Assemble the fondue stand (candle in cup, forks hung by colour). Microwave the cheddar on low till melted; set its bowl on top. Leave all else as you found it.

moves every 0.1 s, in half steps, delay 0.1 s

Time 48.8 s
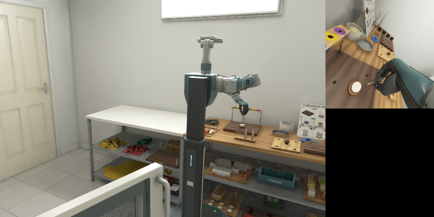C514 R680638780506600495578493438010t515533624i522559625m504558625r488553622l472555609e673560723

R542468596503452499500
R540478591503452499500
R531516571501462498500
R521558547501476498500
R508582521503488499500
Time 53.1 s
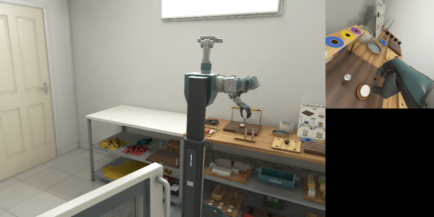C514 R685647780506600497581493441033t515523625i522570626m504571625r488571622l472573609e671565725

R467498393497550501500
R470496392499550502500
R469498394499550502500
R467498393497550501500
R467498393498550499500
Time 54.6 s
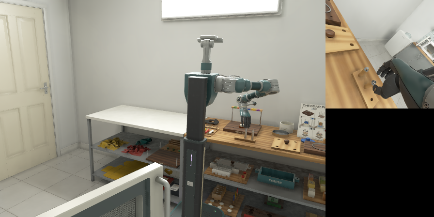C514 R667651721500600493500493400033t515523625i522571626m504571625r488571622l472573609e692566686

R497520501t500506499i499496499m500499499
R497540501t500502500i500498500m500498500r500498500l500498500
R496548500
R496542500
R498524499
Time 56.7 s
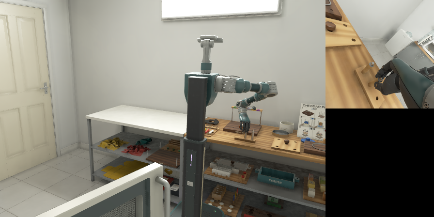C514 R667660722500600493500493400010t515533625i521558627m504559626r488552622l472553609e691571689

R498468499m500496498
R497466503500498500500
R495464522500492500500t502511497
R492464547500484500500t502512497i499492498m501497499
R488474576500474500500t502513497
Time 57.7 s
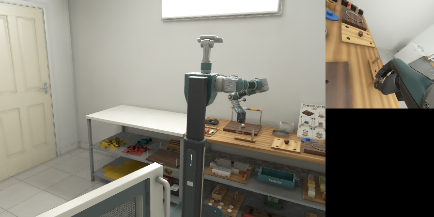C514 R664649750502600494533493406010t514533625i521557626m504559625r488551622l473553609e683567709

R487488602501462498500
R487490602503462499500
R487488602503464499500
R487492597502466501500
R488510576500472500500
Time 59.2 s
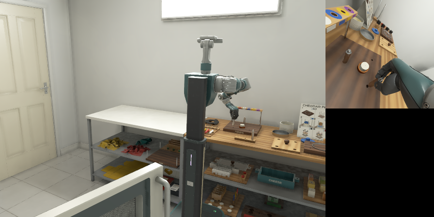C514 R662653787505600495571493430010t514533624i521557626m504559625r488551622l473553609e658570735

R496518498
R496518498
hold
R498502499
hold
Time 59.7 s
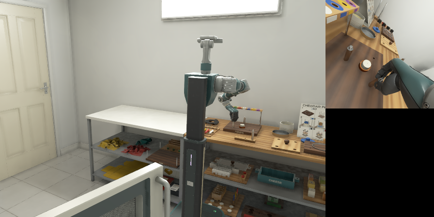C514 R662657787505600495571493430010t514533624i521557626m504559625r488551622l473553609e657573736

hold
R496506498t502509498i500493498m500497499
R496510498t501503499i500498499m500499499
R498508499t500499500i500501500m500501500r500501500l500501500
R498500499t500499500m500502500r500502500l500502500
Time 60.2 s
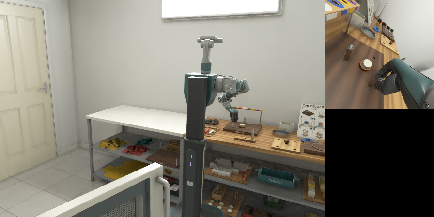C514 R662658787505600495571493430011t514533625i521558626m503559625r488551622l473553609e657574736

Rt500498500i499502500m500502500r500503500l500503500
R496498498t500498500i500503500m500503500r500503500l500503500
R498496499t500495500i500507500m500506500r500507500l500506500
R498488499t500491500i500512499m500510500r500517500l500516500
R498460499t501493500r500515500l500515500
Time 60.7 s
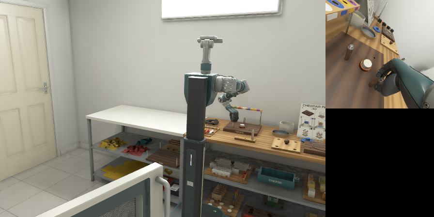C514 R662658787505600495571493430021t514528625i521563626m503564625r488558622l472559609e657574736

R498430495i500506499m501505500
R501416483500504500500r500504500l500505500
R506426463500508500500
R514458436500514500500l500501500
R521488411500518500500
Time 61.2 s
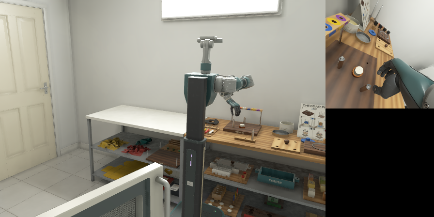C514 R663642782505600496568493427034t515522625i521571625m504571625r488571622l472573610e663564732

R524506399500522500500
R525506397500522500500
R522506398498522499500i500499500e555492433
R522506398498522499500e549492430
R522506398499522502500
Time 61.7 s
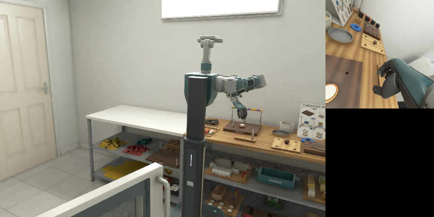C514 R669643755505600495553493416034t515522625i521571625m504571625r488572622l472573610e679561715

R523508396499522502500
R525506397498522499500
R524506399498522499500
R524504399500522500500
R522508402500520500500
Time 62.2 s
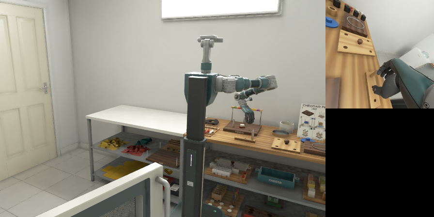C514 R676645728503600494535494407033t515522625i521570625m504571625r488572622l472573610e690560693

R517522424498516499500
R509536451498510499500
R503528479
hold
hold
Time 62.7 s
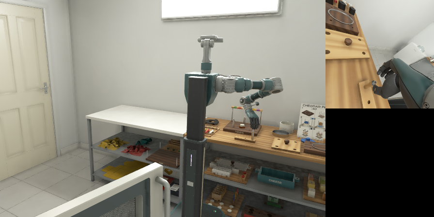C514 R679651714503600494526494404033t515522625i521570625m504571625r488572622l472573610e694563678

hold
R496520500t500503500i500498500m500497500r500497500l500498500
R496542500t500505499i500499500m500499500l500497500
R496550500t500509498i500497499m500498499e495520520
R497540501500500500500t500501500i500501500m499500500e495514520
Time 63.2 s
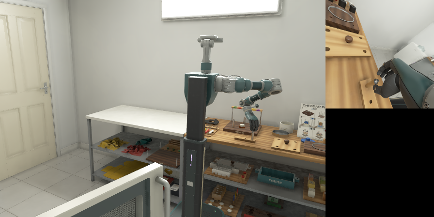C514 R679656715502600494526493404029t515526624i521569625m504570625r488569622l472571610e693565680

R497524501t500503500i500498500m500499500
Rt500497501i500500501
Rt500501500
R496498498t500497500m500499500
Rt500502500i500497500m500498500r500497500l500497500
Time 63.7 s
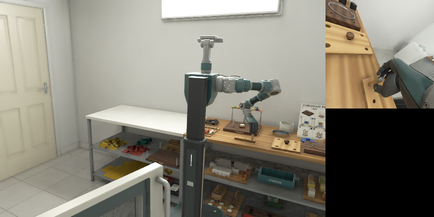C514 R679661715502600494526493404026t515528624i521568626m504568625r488569622l472570610e693567682

Rt500504500i500494500m500496500r500495500l500495500
Rt500504500i500494500m500496500r500495500l500495500
Rt500504500i500494500m500496500r500495500l500494500
Rt500503500i500494500m500496500r500495500l500494500
Rt500503500i500494500m500495500r500495500l500494500
Rt500499500i500499499m500495500r500495500l500494500
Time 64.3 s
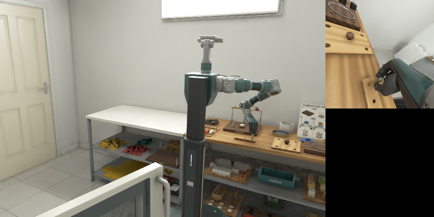C514 R679661715502600494526493404015t515532624i521561626m504563625r488561622l472563610e693567682

Rm500495500r500495500l500494500
Ri500500499m500495500r500495500l501494500
Rm500498500r500495500
Rt500506499i500498500m500500499r500498500l500501499
Rt500510498i500496499m500500499
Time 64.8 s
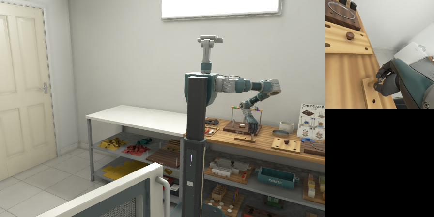C514 R679661715502600494526493404013t515530624i521560625m504557626r488554622l473554610e693567682

R498496499t500506498i500498499m500500499
R498486499t500505498i500497499m500498499
R498476499t500506499i500496499
R497470503t500507499
R500470511500498500500i499495499m500497499l500499500
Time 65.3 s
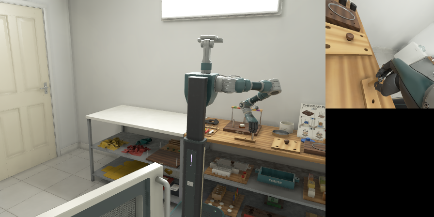C514 R679658715502600494526493404011t515532624i521559625m504558625r488553622l472556609e693566681

R506474540500494500500t501508498
R513478569500490500500t501509497i499494498m500496499
R517482589500488500500t501510497i500493498
R519482594500488500500
R521482595501486498500
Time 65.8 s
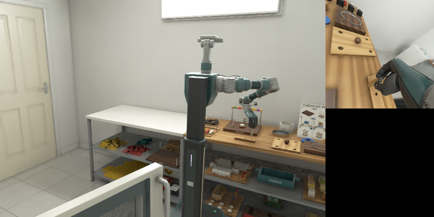C514 R682653727502600494532493405010t515533624i521559626m504558625r488553622l472555609e691564689

R519482594501486498500
R519482594501486498500
R519482594500486500500
R521480595500486500500
R518484592503488499500
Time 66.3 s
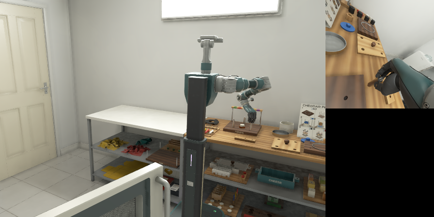C514 R688648752503600493543493410010t515533624i521559626m504558625r488553622l472555609e684564707

R513502569503490499500
R507522543501492498500
R503520517
hold
hold
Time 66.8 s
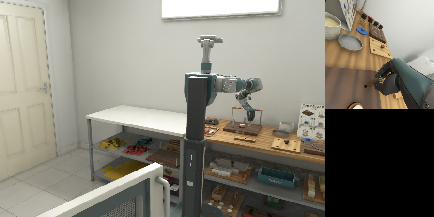C514 R692650768504600494550493414010t515533624i521559626m504558625r488553622l472555609e675568719

R496498498
R496500498
R496508498
R496518498
R496522498
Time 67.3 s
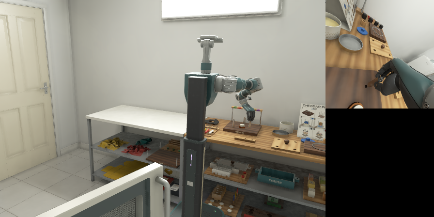C514 R692651768504600494550493414010t515533624i521559626m504558625r488553622l472555609e675568719

R496520498
R498518499
R498516499
R496508498
R496502498
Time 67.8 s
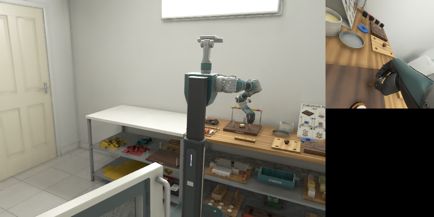C514 R692657768504600494550493414010t515533624i521559626m504558625r488553622l472555609e674572720

hold
hold
R498504499t501507498i499495498
R498510499t500502499i500498499m500499499
Rt500499500i500501500m500501500
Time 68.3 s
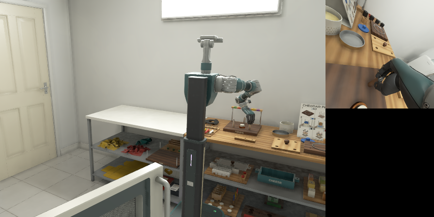C514 R692658768504600494550493414011t515533624i521559626m504558625r488553622l472555609e674572721

Rt500499500i500502500m500502500r500502500l500502500
R496498498t500499500i500502500m500503500r500503500l500503500
R496496498t500498500i500503500m500503500r500504500l500504500
Rt500495500i500506500m500507500r500507500l500507500
R498490499t500490500i500511500m500511500r500516500l500512501
R502460496500498500500t500486500i500514500m500515500r500520500l500518501e509472495
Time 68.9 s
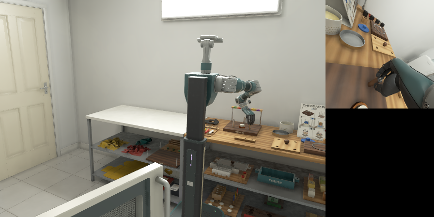C514 R692658768504600494550493414018t515529624i521563626m504562625r488558622l472560609e674573721

R511430494500492500500t500484500i500516500m500516500l500517501e519452487
R540424485500476500500t500489500r500512500l500515499e532444468
R568436476500460500500r500507500l501509499
R585444468500450500500r500505500
R588448470500448500500
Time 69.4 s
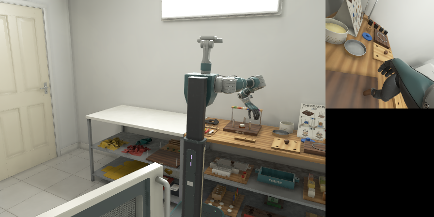C514 R700644765505600495563493423055t515511624i521582626m504581625r488581622l472583609e680561714

R587450469499446497500
R581454471499448497500e536482420
R564480476501462498500
R541510483500476500500t500501500
R516518494498488499500
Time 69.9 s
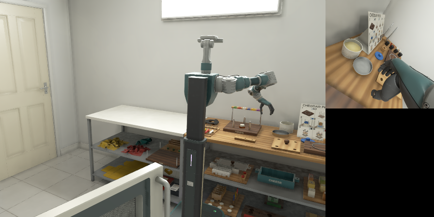C514 R722633758507600497590492458056t515511624i521582626m504582625r488583622l473585609e690553694

hold
R497498501501500498500
hold
B500501500
B499508501
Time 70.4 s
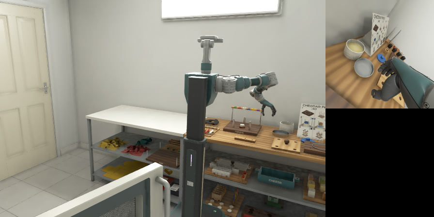C514 R725636757508600497592492463056t515512624i521582626m504582625r488583622l473585609e690554692

B498521504
B497536507
R488494503 B495549510
B494558512
B494562513
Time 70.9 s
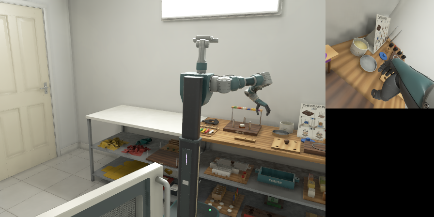C514 R712636765508600498593492464056t515512624i521582626m504582625r488583622l473585609e678554700

B495561512
B495555511
B496545509
B497532506
B498517503
